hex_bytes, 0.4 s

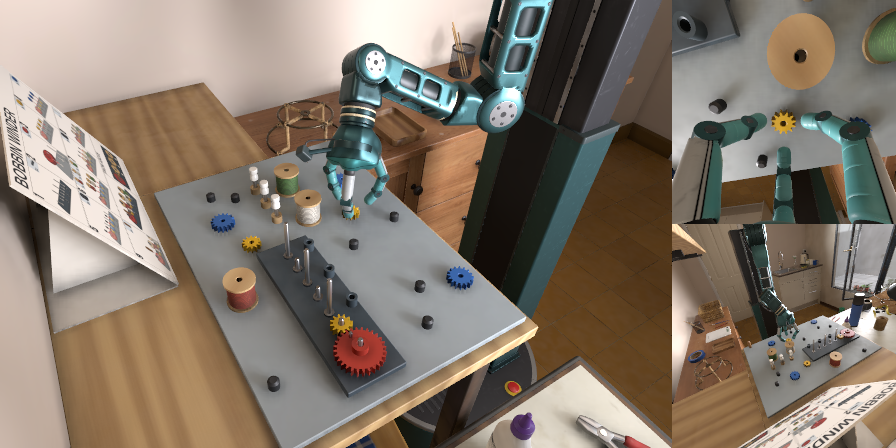R 39 570 717, 0 100 -1, 22 1 98, 47, tips 0 -32 152, 28 16 152, -28 16 152. Base. Camera 1537, 1 66 75, 100 -1 0

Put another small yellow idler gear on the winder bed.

80A7FC86B8017FE83AAE3800800800800800800800800800800800800
